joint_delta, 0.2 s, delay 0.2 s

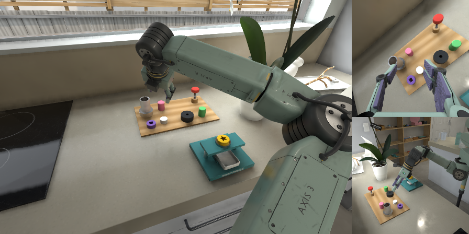R joints 34 109 -69 108 -95 84 85, 744 228 154, 54 21 -81, -3 -96 -27, 64. Torso joints 611. Base. Head 16 37. Camera 240 24 454, 76 22 -61, 27 -96 0

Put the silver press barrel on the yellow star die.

R288517426175643648196500 T501 B500500500 E500500
